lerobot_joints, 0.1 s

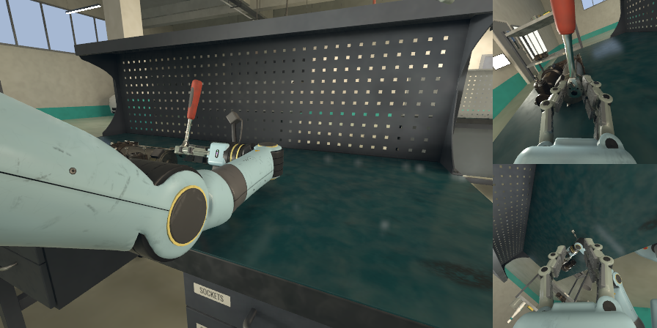R joints 109 -11 30 23 -107 -108, 700 -24 371, 28 40 -87, -69 -55 -47, 34. L joints 59 -1 40 -91 -91 -113, 657 457 73, -1 100 0, 93 1 -37, 26. Torso joints 274. Head 26 16. Camera 166 41 214, 87 42 -27, 44 -90 0
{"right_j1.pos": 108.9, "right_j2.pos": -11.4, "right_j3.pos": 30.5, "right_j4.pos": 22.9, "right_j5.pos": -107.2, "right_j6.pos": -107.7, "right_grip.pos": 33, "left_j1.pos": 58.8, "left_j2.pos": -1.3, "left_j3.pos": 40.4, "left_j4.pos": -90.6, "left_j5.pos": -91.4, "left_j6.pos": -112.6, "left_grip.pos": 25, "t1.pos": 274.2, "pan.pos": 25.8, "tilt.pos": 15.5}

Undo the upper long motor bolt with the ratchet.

{"right_j1.pos": 109.0, "right_j2.pos": -11.4, "right_j3.pos": 30.1, "right_j4.pos": 22.9, "right_j5.pos": -107.0, "right_j6.pos": -107.8, "right_grip.pos": 33, "left_j1.pos": 58.9, "left_j2.pos": -1.3, "left_j3.pos": 40.2, "left_j4.pos": -90.7, "left_j5.pos": -91.0, "left_j6.pos": -140.3, "left_grip.pos": 17, "t1.pos": 274.3, "pan.pos": 25.8, "tilt.pos": 15.6}
